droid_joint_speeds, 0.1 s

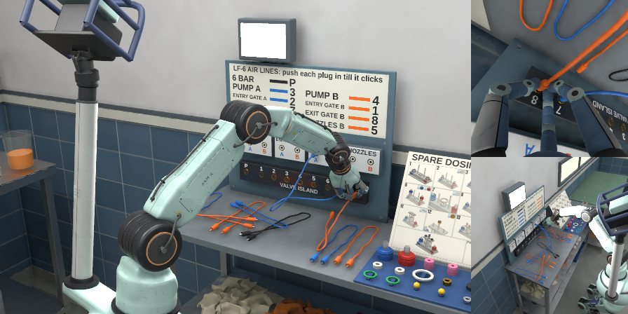R joints 9 37 74 33 29 -136, 720 -59 966, 59 14 -79, -23 97 1, 6, tips 0 -24 144, 5 -1 146, -4 -1 146. Torso joints 230. Base. Camera -728 -995 1677, 67 67 -32, 70 -71 -3

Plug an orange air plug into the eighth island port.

[-0.01, 0.02, -0.05, -0.04, 0.02, 0.05, 0.72, 0.000, 0.000, 0.012, 0.000, 0.000, 0.000, 0.000, 0.000, 0.000, 0.000, 0.000, 0.000, 0.00]
